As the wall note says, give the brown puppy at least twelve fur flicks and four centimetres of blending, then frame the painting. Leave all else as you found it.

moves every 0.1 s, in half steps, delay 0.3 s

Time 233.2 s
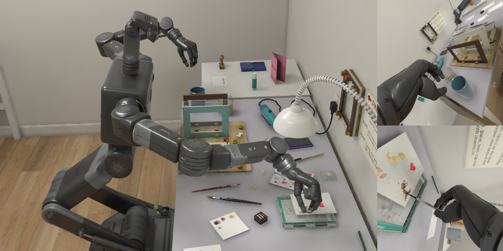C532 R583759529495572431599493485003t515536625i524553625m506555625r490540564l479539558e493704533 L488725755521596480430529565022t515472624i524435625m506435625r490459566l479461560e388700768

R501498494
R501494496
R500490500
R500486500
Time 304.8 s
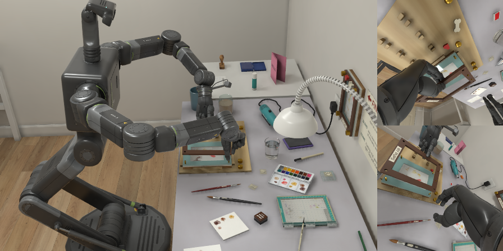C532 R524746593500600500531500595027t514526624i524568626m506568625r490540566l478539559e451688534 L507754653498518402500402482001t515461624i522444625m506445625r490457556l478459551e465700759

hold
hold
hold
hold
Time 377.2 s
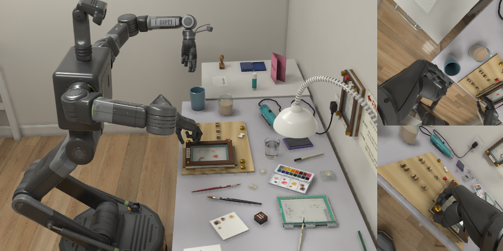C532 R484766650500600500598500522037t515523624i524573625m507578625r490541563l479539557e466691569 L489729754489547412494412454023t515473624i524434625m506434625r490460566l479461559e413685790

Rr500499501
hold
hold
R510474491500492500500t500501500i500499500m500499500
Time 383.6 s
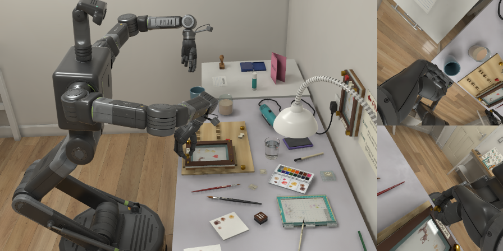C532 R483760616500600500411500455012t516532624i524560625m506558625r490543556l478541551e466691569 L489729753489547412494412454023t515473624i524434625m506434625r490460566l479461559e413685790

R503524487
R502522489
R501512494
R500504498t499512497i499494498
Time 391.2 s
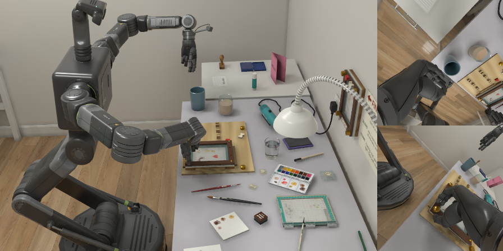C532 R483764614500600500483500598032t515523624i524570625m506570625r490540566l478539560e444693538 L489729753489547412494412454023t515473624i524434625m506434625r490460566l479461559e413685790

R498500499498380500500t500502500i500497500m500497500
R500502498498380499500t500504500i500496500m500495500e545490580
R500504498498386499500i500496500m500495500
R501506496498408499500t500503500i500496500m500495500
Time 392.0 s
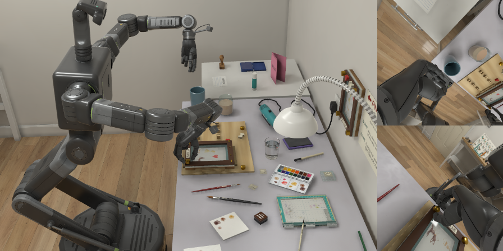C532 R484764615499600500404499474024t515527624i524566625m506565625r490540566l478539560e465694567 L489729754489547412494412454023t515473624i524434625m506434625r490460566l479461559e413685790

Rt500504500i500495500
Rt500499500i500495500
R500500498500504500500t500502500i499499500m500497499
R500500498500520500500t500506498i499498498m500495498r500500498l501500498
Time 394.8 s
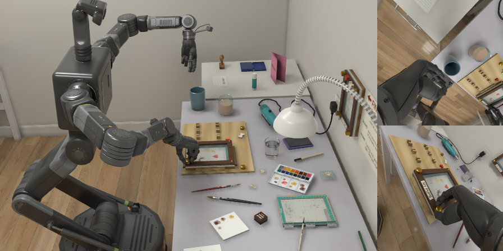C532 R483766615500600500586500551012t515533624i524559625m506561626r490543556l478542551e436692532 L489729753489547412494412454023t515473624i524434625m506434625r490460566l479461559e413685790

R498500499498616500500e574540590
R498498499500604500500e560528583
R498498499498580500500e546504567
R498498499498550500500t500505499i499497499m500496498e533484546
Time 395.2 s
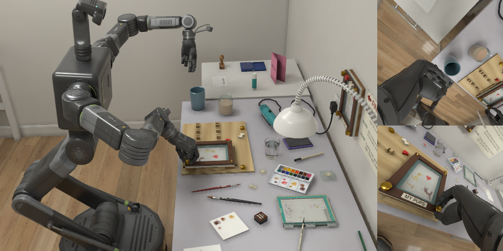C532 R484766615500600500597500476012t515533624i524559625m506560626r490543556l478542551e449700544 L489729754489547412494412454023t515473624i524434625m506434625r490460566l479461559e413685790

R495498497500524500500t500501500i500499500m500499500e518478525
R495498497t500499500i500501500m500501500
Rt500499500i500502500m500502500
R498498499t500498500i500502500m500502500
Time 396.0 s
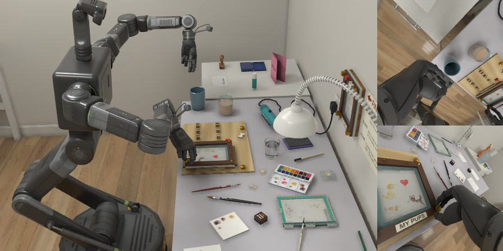C532 R483766615500600500565500424017t515530624i524562625m506563626r490543556l478542551e460700558 L489729753489547412494412454023t515473624i524434625m506434625r490460566l479461559e413685790

Rr500499503l500500504
Rr500500502l500499504
Rr500500502l501499504
Rr500500502
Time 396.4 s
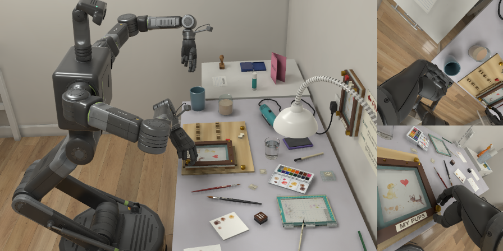C532 R483766615500600500565500424031t515524624i523570626m506570626r490541561l478540554e460700558 L489729753489547412494412454023t515473624i524434625m506434625r490460566l479461559e413685790

Rr500500502
Rr500500502l500500501
R500496498500478500500
R499488496500434500500r500499501e475464454
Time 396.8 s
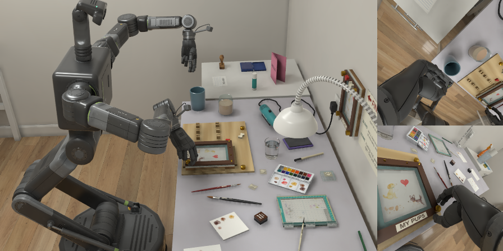C532 R483766615500600500565500424032t515523624i523571626m506571626r490541563l479539559e460700558 L489729753489547412494412454023t515473624i524434625m506434625r490460566l479461559e413685790

R499484494500398500500r500499501e451448423
R497488495500384500500e432454411
R497494497500382500500e420468410
R498498499500382500500
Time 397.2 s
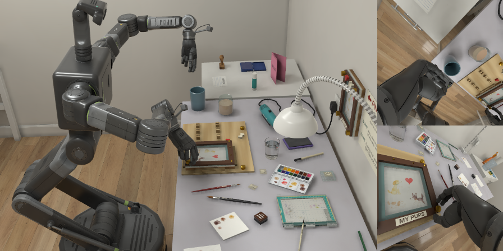C532 R484765615500600500580500439032t515523624i523571626m506571626r490541565l478539560e457697554 L489729754489547412494412454023t515473624i524434625m506434625r490460566l479461559e413685790

R498498499502388500500e428468439
R500498498502404500500
R500498498502416500500
R500498498502426501500e499444506
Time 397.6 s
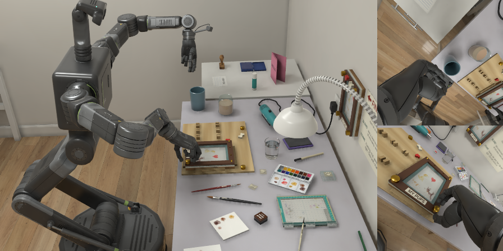C532 R483764614499600499598501519032t515523624i523571626m506571626r490540566l478539560e442689537 L489729753489547412494412454023t515473624i524434625m506434625r490460566l479461559e413685790

R501496498502442500500
R501496498502454500500
R500500498500458500500e513480513
R501498498500460498500e501514498
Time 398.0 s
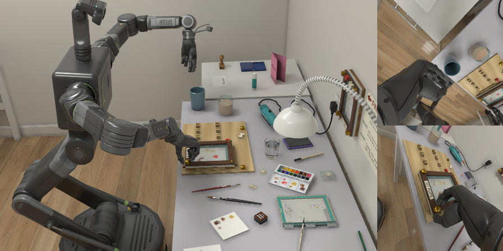C532 R483764614500600499573501569032t515523624i523571626m506571626r490540566l478539560e437680533 L489729753489547412494412454023t515473624i524434625m506434625r490460566l479461559e413685790

R500500498500458500500e494548485
R500500498500448500500e497570486
R498498499502432500500e505582497
R498498499502420500500e514578507
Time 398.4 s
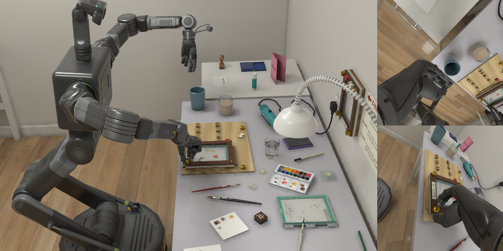C532 R484764614500600499542501591032t515523624i523571626m506571626r490540566l478539560e439676536 L489729754489547412494412454023t515473624i524434625m506434625r490460566l479461559e413685790

R500498498500406500500
R500498500500394500500
R500498500500384500500e572514574
R498498500500380500500
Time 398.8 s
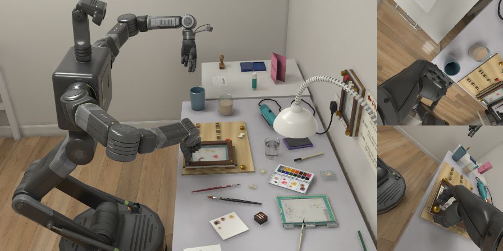C532 R484764614500600500498500600032t515523624i523571626m506571626r490540566l478539560e440691535 L489729753489547412494412454023t515473624i524434625m506434625r490460566l479461559e413685790

R498498500500380500500e564500584
R498498499500380500500i500499500m500498499e559492587
R500500498498380499500t500504500i500495500m500494499e550482583
R501502496498382499500i500495500
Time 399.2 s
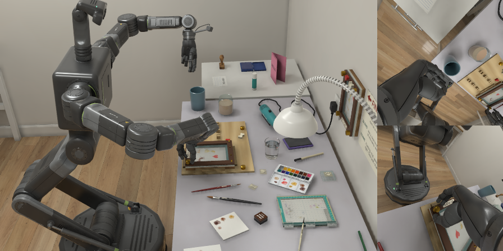C532 R484764614500600500427500568032t515523624i523571626m506571626r490540566l478539560e453696548 L489729753489547412494412454023t515473624i524434625m506434625r490460566l479461559e413685790

R501506496498398499500t500504500i500494500m500495500e531486563
R500508498498424499500t500503500i500494500m500496500
R499506496498456499500t500503500i500494500m500496500
R499504496500482498500t500503500i500494500m500496500
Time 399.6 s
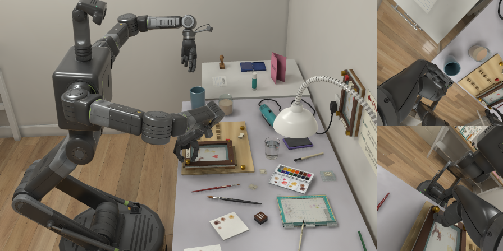C532 R484764615500600501400500501027t515525624i523568626m506567625r490540566l478539560e463694564 L489729753489547412494412454023t515473624i524434625m506434625r490460566l479461559e413685790

Rt500504500i500494499m500496500
Rt500504500i500499499m501500500
Rt500501499i500498499m500499499
R500500500t501506498i499495499m500497498r500500499l500500499
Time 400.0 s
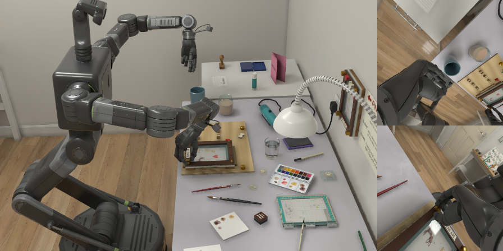C532 R484766614500600500411500455016t515530624i524560626m506561625r490540566l478539560e466693569 L489729753489547412494412454023t515473624i524434625m506434625r490460566l479461559e413685790

R500500498500514500500t501510497i499492498m500494498r500500497l501500497
R500500498500532500500t501511497m500494498
R498500499500562500500r500500497l501501497e488506474
R498500499500590500500m499493497r500500497
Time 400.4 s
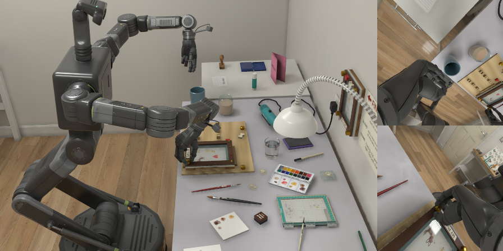C532 R484766614500600500411500455014t515531624i524559626m506561625r490540566l478539559e466693569 L489729753489547412494412454023t515473624i524434625m506434625r490460566l479461559e413685790

R500500498500610500500t502510497l500500498e469510437
R500500498502614500500r500500497l500500498
R500498498501614498500e448502418
R497498497500614498500i498493498r500501497l500501498
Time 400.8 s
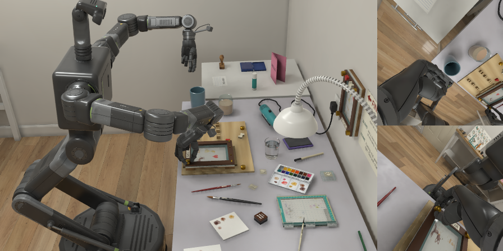C532 R484766614500600500400500495012t515532624i525558625m506560625r490540562l479540556e463694564 L489729753489547412494412454023t515473624i524434625m506434625r490460566l479461559e413685790

R498498499500616500500e437492422
R500500498502614500500
R499500496501606498500m500494498r499501499l500501498e436482437
R499498496501598498500
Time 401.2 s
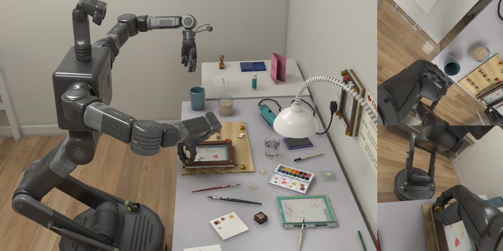C532 R484766614500600499428501570012t515533623i525558626m505560625r491540558l479540553e453695548 L489729753489547412494412454023t515473624i524434625m506434625r490460566l479461559e413685790

R499500496500588498500e459460466
R500500498500572498500i498492497r500501499
R500498498500560498500e488460493
R497500497500552500500e496462499
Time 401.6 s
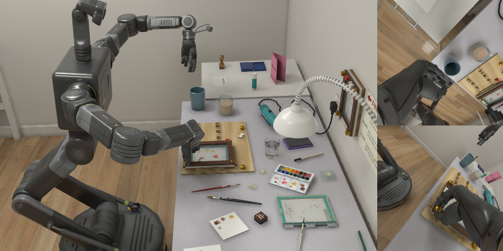C532 R484766614500600499497501600012t515533623i524558626m505560625r490541557l478542551e440692535 L489729754489547412494412454023t515473624i524434625m506434625r490460566l479461559e413685790

R497500497500552500500
R497500497500554500500
R497500497500558500500
R497500497500560500500
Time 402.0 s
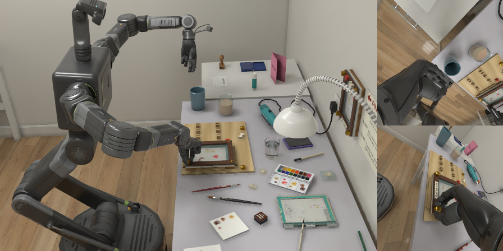C532 R484766614500600499539501592012t515532623i524558626m505560625r490542556l478542551e437684533 L489729754489547412494412454023t515473624i524434625m506434625r490460566l479461559e413685790

R498500499500564500500
R498500499498578500500
R498500499498594500500e540538530
R497500497500606500500
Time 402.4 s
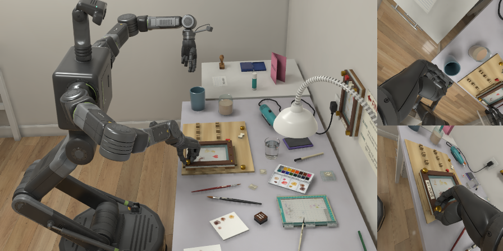C532 R484766614500600500571500571012t515532623i524558626m505560625r490542556l478542551e435688532 L489729753489547412494412454023t515473624i524434625m506434625r490460566l479461559e413685790

R498500499500614498500e576534573
R498500499498616500500
R498500499498614500500
R498500499498594500500e552530574
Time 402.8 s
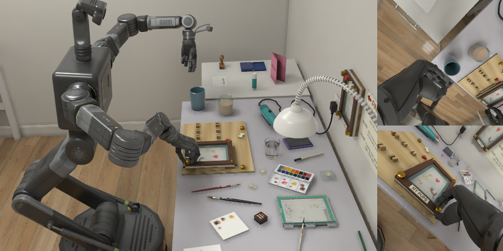C532 R484766615499600501600501510012t515532623i524558626m505560625r490542556l478542551e442696537 L489729753489547412494412454023t515473624i524434625m506434625r490460566l479461559e413685790

R496498499498568500500t502508498i498494498m500495498r500501500e540498557
R496498499500538500500t501503499i499497499m500498499e525482535
R497498497500516500500t500499500i500501500m500501500r500499500
R497498497m500501500r500499500e505488505
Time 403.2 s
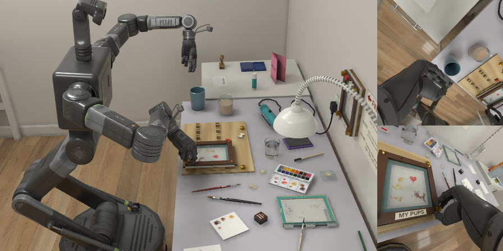C532 R484766615500600500578500437012t515532623i524558625m505560625r490542556l478542551e456704553 L489729754489547412494412454023t515473624i524434625m506434625r490460566l479461559e413685790

Rt500499500i500502500m500502500
Rt500498500i500502500m500503500
Rt500496500i500504500m500505500
Rt500492500i500510499m500508500r500498503l500499501
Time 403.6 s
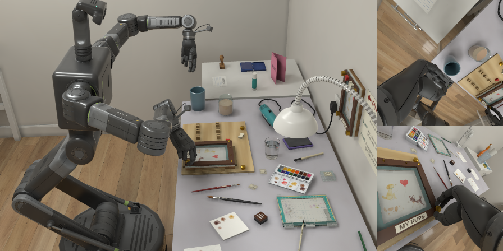C532 R484766614500600500565500424015t515530624i524560626m505561625r490542556l478542551e459701558 L489729753489547412494412454023t515473624i524434625m506434625r490460566l479461559e413685790

Rt500494500r500499506l501498505
Rt500497501i499505500m501504500r500499505l500499504
Rl500499503
Rr500500502l501498503
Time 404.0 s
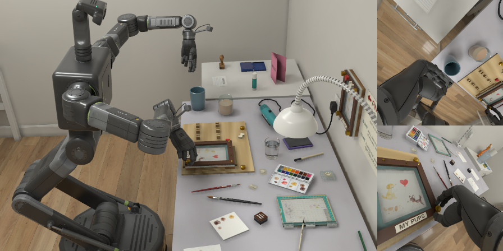C532 R484766614500600500565500424025t515526624i524565626m505566625r490541557l478541551e459700558 L489729753489547412494412454023t515473624i524434625m506434625r490460566l479461559e413685790

Rr500500502
Rr500500502l501499502
Rr500500502l500500501
R498498499500496500500r500500502
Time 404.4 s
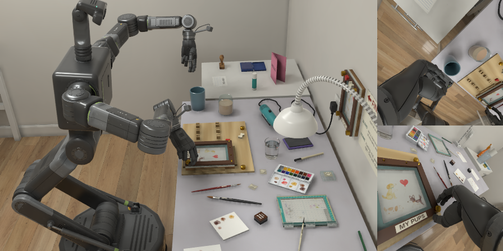C532 R484766614500600500565500424033t515523625i524570625m506570625r490540562l478540555e459700558 L489729753489547412494412454023t515473624i524434625m506434625r490460566l479461559e413685790

R498492499500462500500l500501501
R500484498500416500500
R499484496500388500500l500501501e441454415
R497492497500382500500e427456408
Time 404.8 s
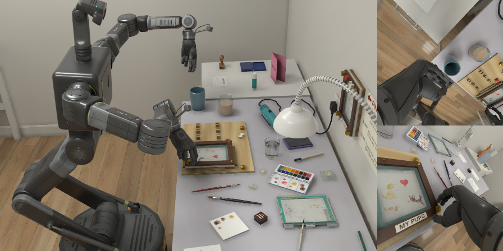C532 R484766615500600500566500425032t515523625i524570626m506570625r490540565l479538558e459700558 L489729753489547412494412454023t515473624i524434625m506434625r490460566l479461559e413685790

R495496497502382500500e420462418
R498498499502380501500
R500496498502394500500
R500498498502412500500
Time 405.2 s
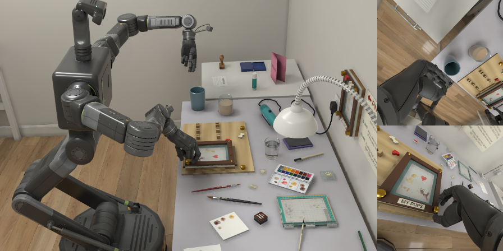C532 R484764614500600499597500474032t515523625i523570626m506570625r490540566l479539559e449692543 L489729753489547412494412454023t515473624i524434625m506434625r490460566l479461559e413685790

R498498499502424500500e486454493
R500498498502434500500
R501496498502446500500
R501498498502454500500
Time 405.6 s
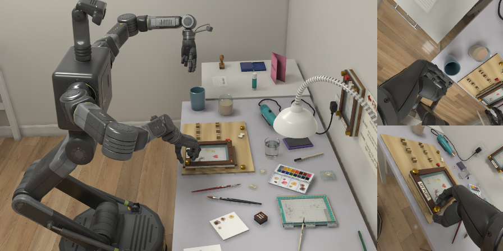C532 R483764614499600499582501557032t515523625i523570626m506570625r490540566l479539559e437686532 L489729753489547412494412454023t515473624i524434625m506434625r490460566l479461559e413685790

R501498498500456500500e508494506
R500500498500456500500e498534490
R498500499500450500500e494562485
R498498499500436500500e500578492
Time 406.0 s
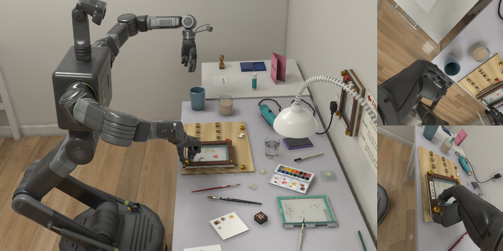C532 R483764614500600500552500585032t515523625i523570626m506570625r490540566l479539559e438675535 L489729753489547412494412454023t515473624i524434625m506434625r490460566l479461559e413685790

R498496499502424500500e512580506
R498500499502414500500
R500500500500400500500
R500498500500388500500
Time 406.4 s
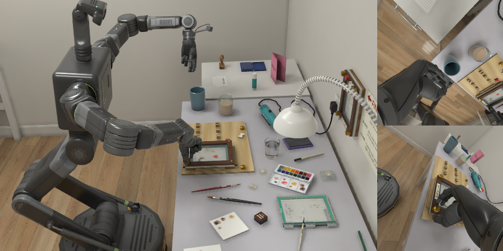C532 R484764614500600499518501598032t515523625i523570626m506570625r490540566l479539559e438686534 L489729753489547412494412454023t515473624i524434625m506434625r490460566l479461559e413685790

R500498500500382500500
R500498500500380500500e569504585
R500498500500380498500e563490586
R500498498500380498500t500506500i500495500m500496500e554480584
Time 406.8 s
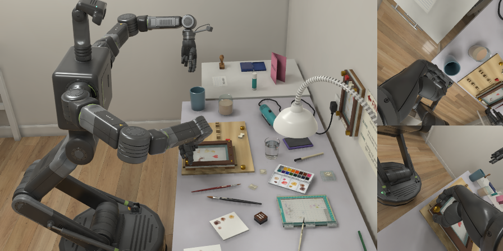C532 R484764614500600500450500587032t515523625i523570626m506570625r490540566l479539559e448696542 L489729753489547412494412454023t515473624i524434625m506434625r490460566l479461559e413685790

R499502496498380499500m500495500
R499504496498390499500t500506500i500494500m500495500e534486568
R499508496498414499500t500505500i500494500m500495500
R499508496498444499500t500505500i500494500m500495500
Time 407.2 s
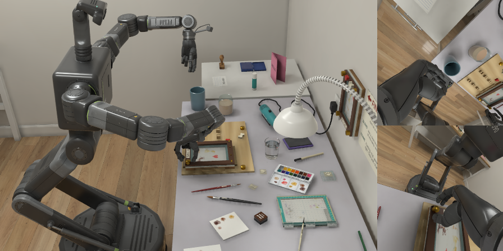C532 R484764615500600501402500519030t515524625i523569626m506570625r490540566l479539559e460695558 L489729753489547412494412454023t515473624i524434625m506434625r490460566l479461559e413685790

R500506498498472499500t500505500i500494500m500495500
R500502498t500500499i500494499m500495500
Rt500503499i500498499m500499500
Rt500509497i499496498m500498498r500500499l500500499
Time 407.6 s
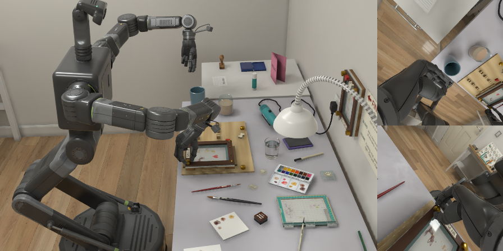C532 R484766614500600500409500458016t515531625i524561626m506563625r490540566l479539559e465694568 L489729754489547412494412454023t515473624i524434625m506434625r490460566l479461559e413685790

R500500498t501514496i499495498m500496497r500500497l500500497
R498500499500508500500t501515496i499493498m499494498l501500497
R498500499500524500500m499494498r500500497
R498500499502550500500r500500497l501501498e491504479
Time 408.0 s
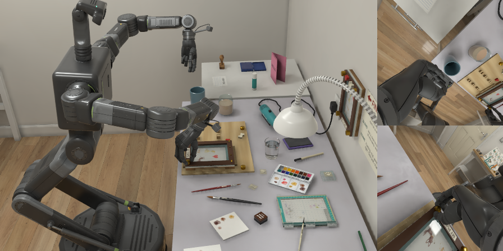C532 R484766614500600500411500455014t515531625i524559625m507561625r490540565l479539559e466694569 L489729753489547412494412454023t515473624i524434625m506434625r490460566l479461559e413685790

R498500499502580500500l500500498
R498500499500602500500t502513496r500500497l500500498
R497500497500612500500l500500498e463508430
R498500499500614500500r500501497l500501498
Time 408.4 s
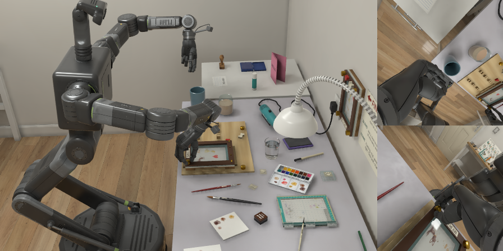C532 R484766614500600500404500471012t515533624i525559625m506561625r491540562l479539556e465694567 L489729753489547412494412454023t515473624i524434625m506434625r490460566l479461559e413685790

R498500499502614500500e444500418
R498500499502616500500
R498500499500614498500r499501499l500501499e433490423
R498500499500612498500
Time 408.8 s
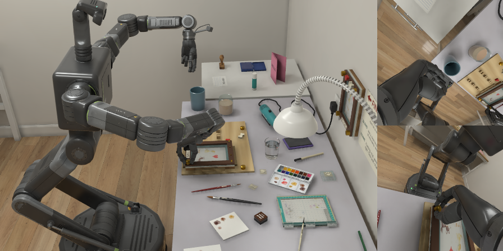C532 R484766614500600499411500546012t515533624i525559625m506561625r491540558l479540553e457696554 L489729753489547412494412454023t515473624i524434625m506434625r490460566l479461559e413685790

R498500499501604498500e440478444
R500500498502594500500t503513496i498493497r500501499l500501499e457464463
R500500498502578500500
R500500498500564500500
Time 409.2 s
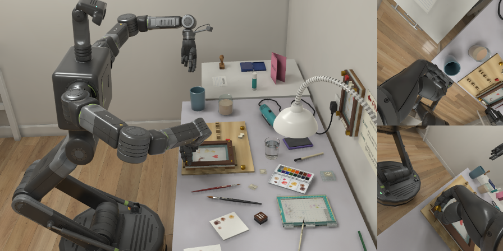C532 R484766614500600499464501593011t515533624i525559626m506561625r490541557l478541552e444694538 L489729753489547412494412454023t515473624i524434625m506434625r490460566l479461559e413685790

R500500498500556500500e493464497
R500500498500552500500
R498500499500554500500
R498500499500558500500
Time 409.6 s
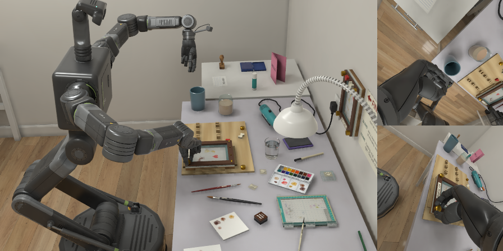C532 R484766614500600499531501595012t515533624i525559625m506561625r490542556l478542551e437688533 L489729753489547412494412454023t515473624i524434625m506434625r490460566l479461559e413685790

R500500498500560500500
R500500498500562500500
R500500498500574500500
R500500498500592498500e533540525
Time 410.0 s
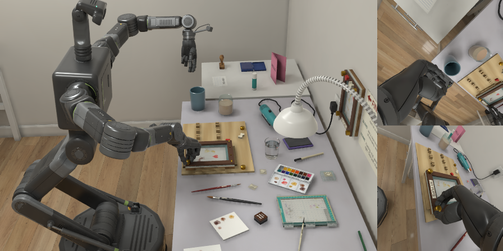C532 R483766614500600500560501580011t515534624i524559625m506561625r490542556l478542551e435686532 L489729754489547412494412454023t515473624i524434625m506434625r490460566l479461559e413685790

R500500498500604498500
R501500498500612500500e573536567
R501500498500614500500
R501500498498616500500e574538592
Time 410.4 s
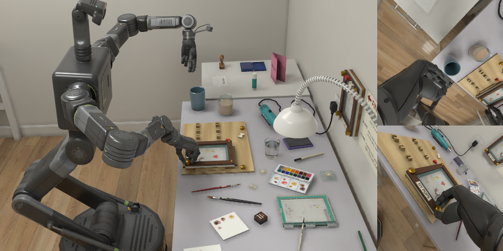C532 R483766614499600500594501534011t515534624i525560625m506561625r490542556l478542551e438694533 L489729753489547412494412454023t515473624i524434625m506434625r490460566l479461559e413685790

R500500498498600500500
R500500498498578500500e542514564
R499500496498550500500t501506499i499496499m500497499e530490542
R499498496t501500500i500501500m500499500e518478523
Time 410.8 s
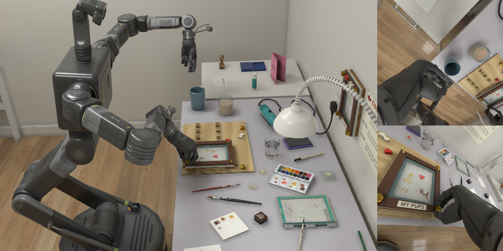C532 R483766615500600501594500465012t516533624i525559625m506561625r490542556l478542551e452702548 L489729754489547412494412454023t515473624i524434625m506434625r490460566l479461559e413685790

Rt500499500m500501500e508484508
R497498497500500500500t500499500i500502500m500502500
Rt500499500i500502500m500503500
Rt500498500i500503500m500503500
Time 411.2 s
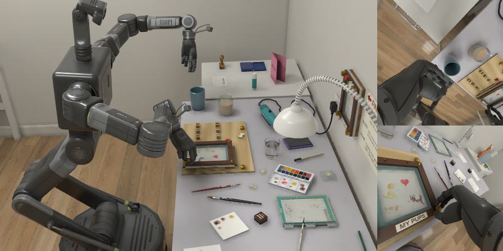C532 R484766615500600500566500424013t516532625i525560625m506561625r490542556l478542551e459702557 L489729754489547412494412454023t515473624i524434625m506434625r490460566l479461559e413685790

Rt500492499i500508500m500508500r500500503l501498502
Rr500499504l500499503
Rt499495500i499505500r500497504l501498505
Ri499502500m501501500r500499505l500499504
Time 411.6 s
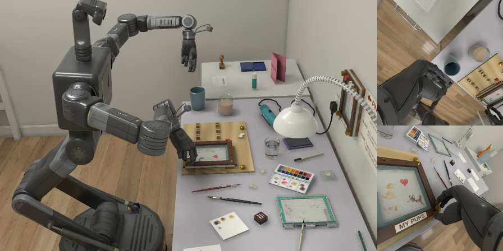C532 R484766614500600500565500424018t516530625i525562625m506564625r490542556l478542551e459701558 L489729753489547412494412454023t515473624i524434625m506434625r490460566l479461559e413685790

Rr500499504
Rr500501503l500500502
Rr500500502
Rr500500502l500500502
